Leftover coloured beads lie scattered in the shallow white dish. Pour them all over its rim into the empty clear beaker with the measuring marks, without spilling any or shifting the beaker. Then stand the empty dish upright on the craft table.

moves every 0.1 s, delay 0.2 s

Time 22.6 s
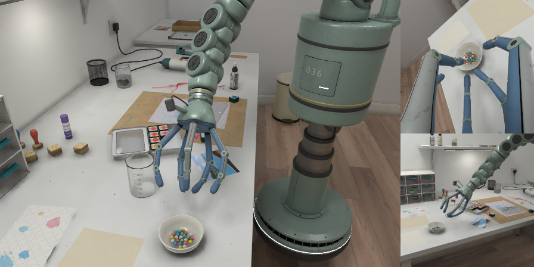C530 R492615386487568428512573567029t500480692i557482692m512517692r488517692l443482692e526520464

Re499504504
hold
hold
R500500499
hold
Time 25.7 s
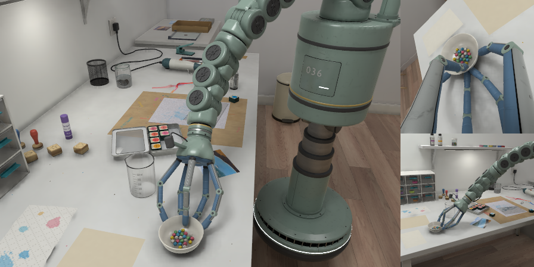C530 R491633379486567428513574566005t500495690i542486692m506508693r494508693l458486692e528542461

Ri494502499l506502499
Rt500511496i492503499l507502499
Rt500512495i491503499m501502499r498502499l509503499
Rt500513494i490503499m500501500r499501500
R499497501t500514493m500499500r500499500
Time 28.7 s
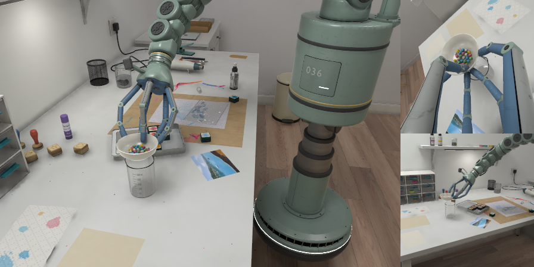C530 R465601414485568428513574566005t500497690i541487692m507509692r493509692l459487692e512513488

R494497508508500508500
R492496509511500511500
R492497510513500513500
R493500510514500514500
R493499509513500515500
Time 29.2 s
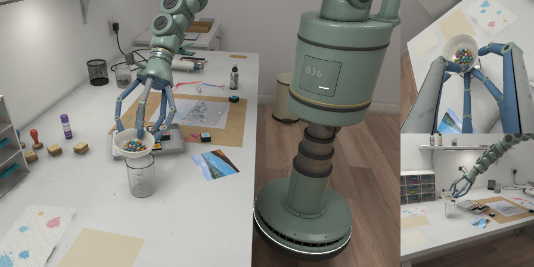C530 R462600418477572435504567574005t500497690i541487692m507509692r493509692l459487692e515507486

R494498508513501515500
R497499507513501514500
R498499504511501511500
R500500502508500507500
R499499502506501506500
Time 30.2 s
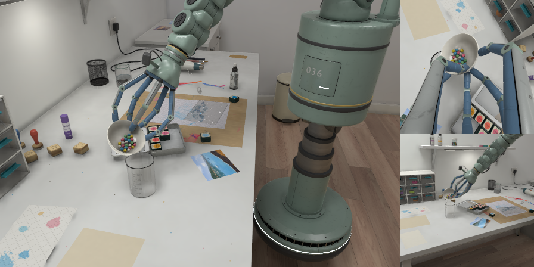C530 R456599425448576460484537592005t500497690i541487692m507509692r493509692l459487692e526499473

R501500501506501506500
R501501501506501507500
R502500500507500508500
R503500500509501510500
R503499500510501511500
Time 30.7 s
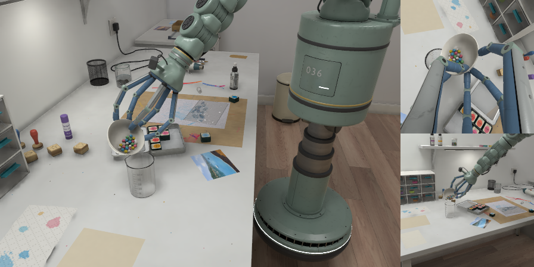C530 R456599425440573467481527594005t500497690i541487692m507509692r493509692l459487692e534503470

R505499499510501511500
R504497496508501510500e522511481
R506497494508501510500e515507482
R505497493509500512500e514508481
R507498492510500513500e514510479
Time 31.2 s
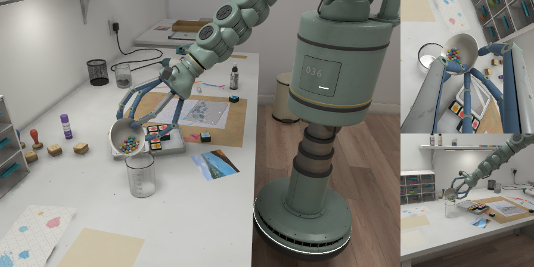C530 R457598426428566479479508597005t500497690i541487692m507509692r493509692l459487692e548510461

R507498492509500512500e511510480
R507498494509500510500e508507482
R507499494508500509500e505507482
R505499496507501509500
R504500497506501508500
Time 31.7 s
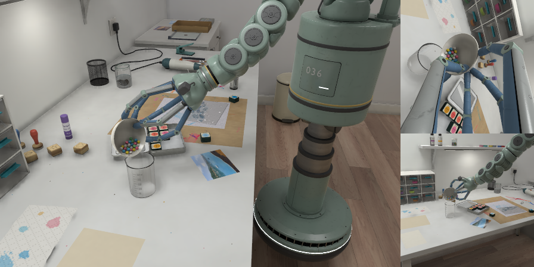C530 R460596423416552488478488597004t500497690i541487692m507509692r493509692l459487692e554514451

R505501496505500506500
R504501497505500506500
R504500498505500506500
R505500496505500506500
R504500497505500506500
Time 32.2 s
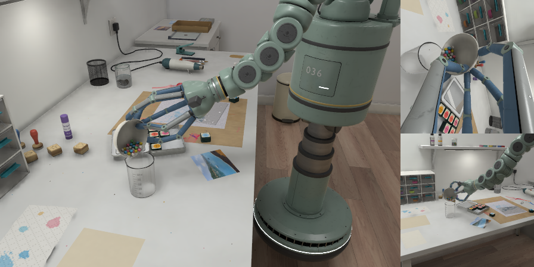C530 R461595422409541493481475595004t500497690i541487692m507509692r493509692l459487692e558520444

R503501497505500506500
R504501497505500506500
R504500496505500506500
R504499497505501506500
R503500497505501506500
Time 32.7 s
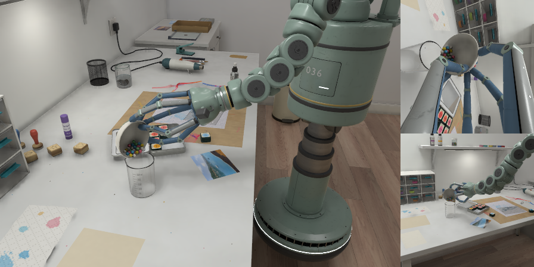C530 R463595420405532496484464592004t500497690i541487692m507509692r493509692l459487692e563527438

R504501496505500506500
R504501497504500506500
R504501497504500506500
R503502498505500506500
R503502498505500506500
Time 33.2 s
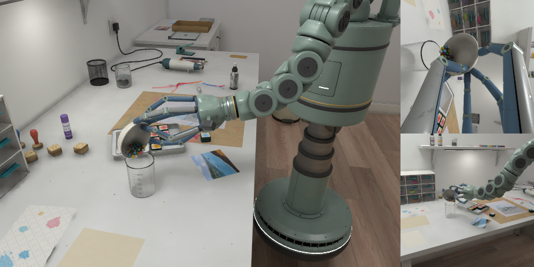C530 R465594418402522499489455589004t500497690i541487692m507509692r493509692l459487692e569534434

R504502497505500506500
R504501496504500506500
R503501497504500506500
R503502498504500505500
R503502499504500504500e499509498
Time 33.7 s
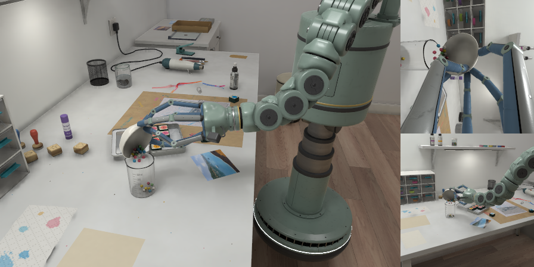C530 R467595417401510500495446584004t500497690i541487692m507509692r493509692l459487692e573546431

R503502498503499503500
hold
R500499500500500501500
hold
hold
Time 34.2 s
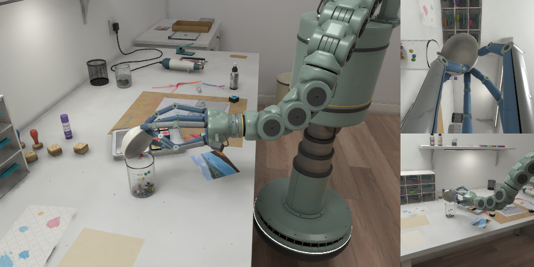C530 R468595416400505500497442581004t500497690i541487692m507509692r493509692l459487692e573549430

hold
hold
hold
hold
hold
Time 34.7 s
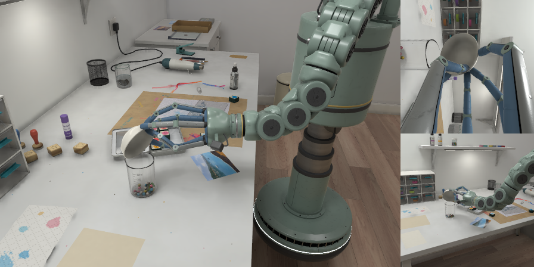C530 R468595416400504500498442581004t500497690i541487692m507509692r493509692l459487692e573549430

hold
hold
R499499501499500499500
R498498501497500497500
R496497503494500494500
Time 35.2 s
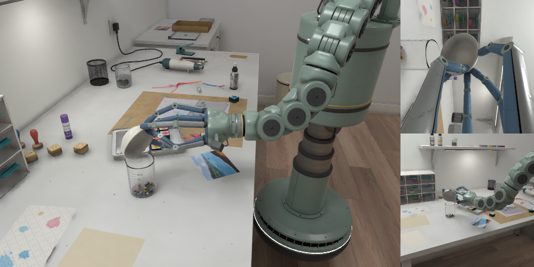C530 R468595416400505500498442582004t500497690i541487692m507509692r493509692l459487692e573549430

R494496504492500490500
R491496506490500487500
R491497508488500486500
R490498508488500485500
R490498508488500484500
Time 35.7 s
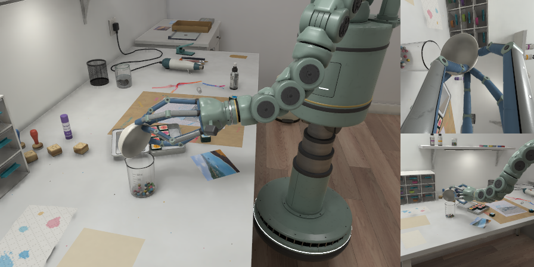C530 R465595418402520499489454588004t500497690i541487692m507509692r493509692l459487692e568536433

R490498509487500485500
R491499508487500485500
R490500508487500485500
R490501509488500485500
R491501508488500485500
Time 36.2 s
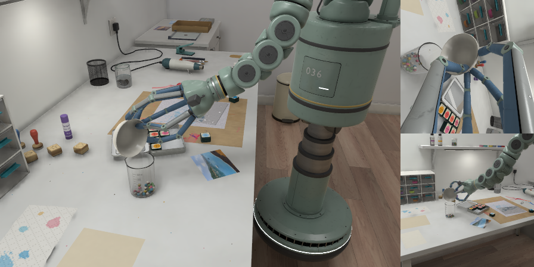C530 R461595422411545491480480596004t500497690i541487692m507509692r493509692l459487692e554517445

R491502508487500484500
R491502508487499485500
R490501508487499485500
R492501505487500485500
R494501502487500485500
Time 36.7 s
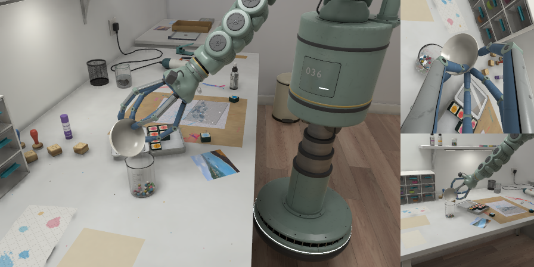C530 R457598426427565479479507597004t500497690i541487692m507509692r493509692l459487692e543507460

R496501501487499485500
R497501500487499485500
R499502498487499485500
R501502497486499485500
R502501495486499485500
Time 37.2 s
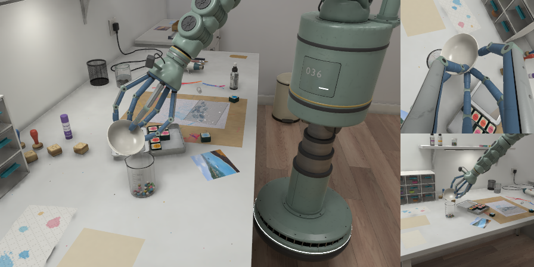C530 R456599425446576463485534593004t500497690i541487692m507509692r493509692l459487692e530501471

R503501494486499485500
R505502492486499485500
R505501491486499486500
R507502490486499486500
R508502488486499486500
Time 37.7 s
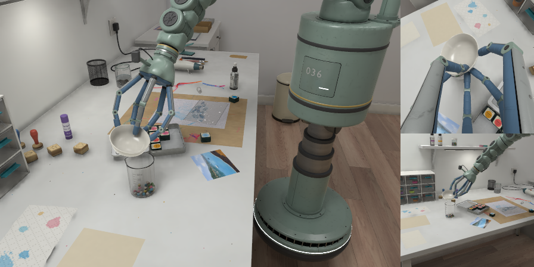C530 R459600421467577445497557582004t500497690i541487692m507509692r493509692l459487692e520502480

R509503487486500487500
R512507484488500488500
R517506475492500493500
R523507467497500497500
R526509465500500499500
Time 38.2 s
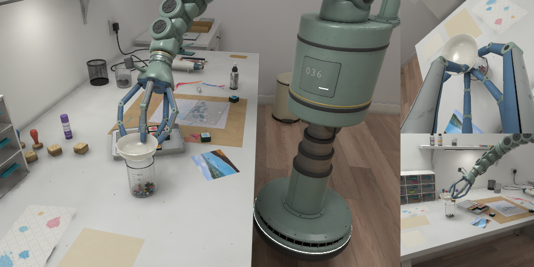C530 R466601413485569429512573568004t500497690i541487692m507509692r493509692l459487692e515513485

R524511467
R521512469502500500500
R521514470
R518516473502500500500
R516517477502500500500
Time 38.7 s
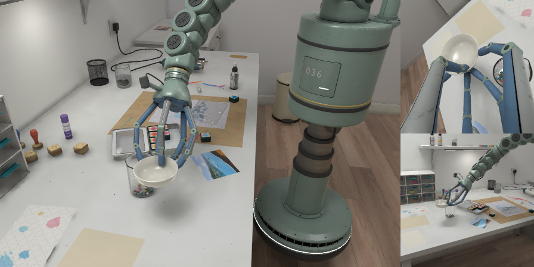C530 R479606395486569429513572568004t500497690i541487692m507509692r493509692l459487692e521515472

R515517480502500500500
R512516483
R509515486501500500500
R508515488
R507515490
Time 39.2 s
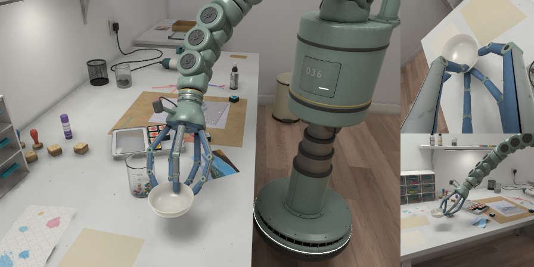C530 R486616385487571431513570570004t500497690i541487692m507509692r493509692l459487692e526521461

R506515493
R504513494
R503512495
R502511496
R502510497
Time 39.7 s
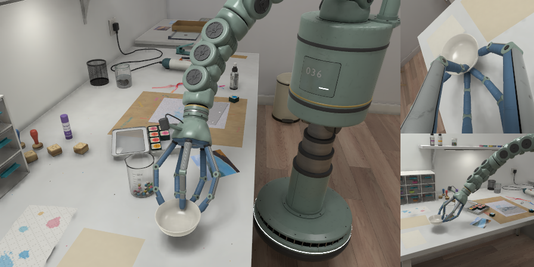C530 R490624380487572432513569571004t500497690i541487692m507509692r493509692l459487692e529530456

R502510497
R502510498
R501509499
R500507499
R500506499
